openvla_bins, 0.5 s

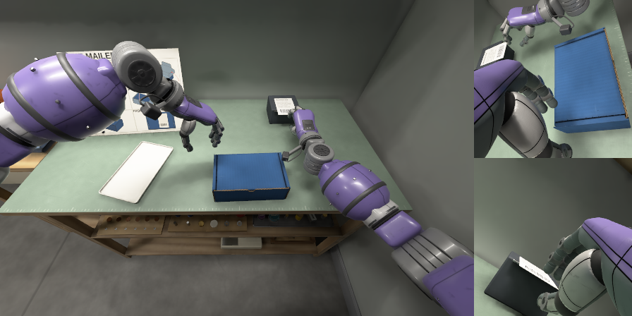R 204 -134 676, -1 -18 98, -1 -98 -18, 25, tips 15 27 125, 23 67 126, 6 67 126, -10 40 66. L -93 -35 482, -12 69 72, -89 24 -38, 52, tips 15 -16 124, 21 -82 125, 4 -84 125, -13 -84 122. Base. Head 0 50. Camera 518, 0 -64 -77

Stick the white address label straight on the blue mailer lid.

127 117 141 128 128 128 67 128 128 128 128 128 128 128 128 128 128 128 128 128 128 128 128 128 128 153 127 132 128 128 127 128 128 128 128 128 128 128 128 128 128 128 128
